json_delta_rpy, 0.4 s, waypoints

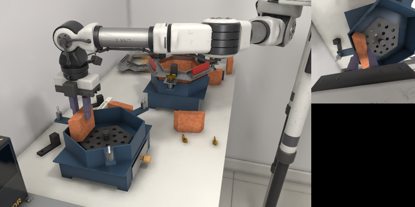R 667 493 938, 1 0 -100, -99 -17 0, 26. Base. Camera 169 1021 1369, 39 -78 -50, -89 -45 0

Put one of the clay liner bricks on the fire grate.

{"arm": {"position": {"x": 9.4, "y": 1.8, "z": -1.7}, "grip": 0.00}, "base": {"forward": 0.1, "left": 0.0, "turn_left": 0.0}}
